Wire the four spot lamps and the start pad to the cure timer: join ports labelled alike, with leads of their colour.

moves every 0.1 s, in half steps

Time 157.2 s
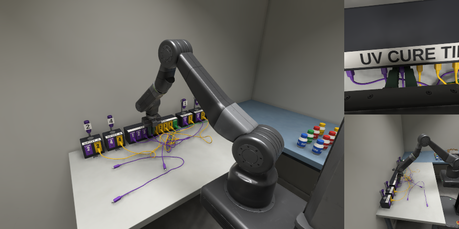C524 R463641484490598516585500553010e501516419

R505498496500500500516
hold
hold
hold
R501498497
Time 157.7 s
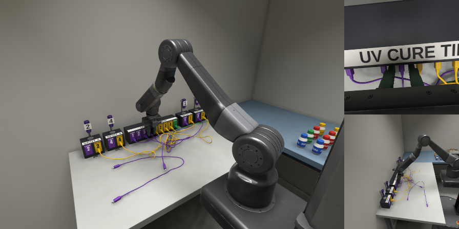C524 R464641483490598516585500553026e502516419

hold
R501490493
R503472480
R495464461500494500500
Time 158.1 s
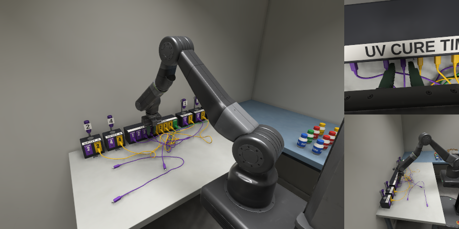C524 R463637480490598516584500553026e502513417

R481470441500482500500
R468482431500470500500
R461494429500458500500
R459500430500452500500
